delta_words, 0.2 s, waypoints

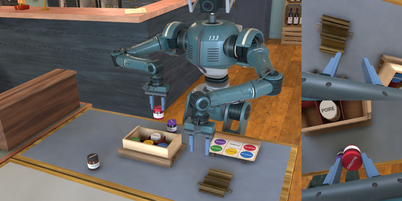R -1 690 1498, 0 100 0, -91 0 41, 46. L 154 707 1119, 0 100 0, -89 0 46, 50. Base. Camera 840, -2 40 92, 100 5 0

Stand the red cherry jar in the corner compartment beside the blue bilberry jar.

R right 15 up 3 near 61 cw 18 close 11 L right 0 B500500500
